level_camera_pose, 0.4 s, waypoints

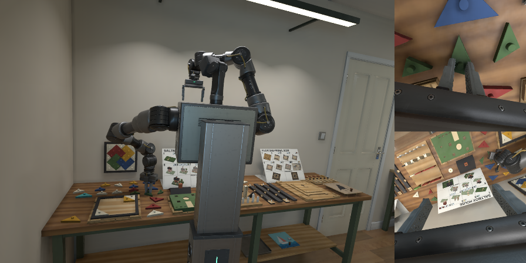R -31 -18 1299, 0 100 0, -98 0 -17, 110. L -283 609 1290, 0 100 0, 98 0 -22, 19. Base. Camera 1434, 1 14 99, 100 -8 0
R492495575500600500402500483110 L429652572500600500598500478019 B500500500

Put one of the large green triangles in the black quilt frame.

L429652572500600500598500478000
